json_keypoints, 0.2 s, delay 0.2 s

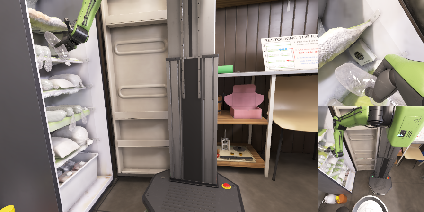R 13 -753 1070, 21 -94 -28, -97 -24 9, 0, tips 16 35 123, 18 50 125, 5 46 125, -12 50 122. Base. Camera 826 101 882, -94 -30 -19, -29 95 -5
{"arm": {"points": [-12.6, -640.9, 1102.8, 22.3, -751.0, 1068.7, 2.9, -755.9, 1070.5], "thumb": [15.5, 35.3, 123.1], "index": [17.8, 50.1, 125.3], "middle": [4.6, 46.4, 125.3], "ring": [-12.4, 50.1, 121.9]}, "base": [0.0, 0.0, 0.000]}

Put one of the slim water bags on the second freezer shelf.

{"arm": {"points": [-10.5, -682.4, 1101.4, 23.6, -790.9, 1062.0, 4.3, -795.9, 1064.0], "thumb": [17.2, 54.5, 116.1], "index": [19.2, 35.5, 119.2], "middle": [4.2, 40.6, 121.9], "ring": [-12.5, 47.9, 120.5]}}
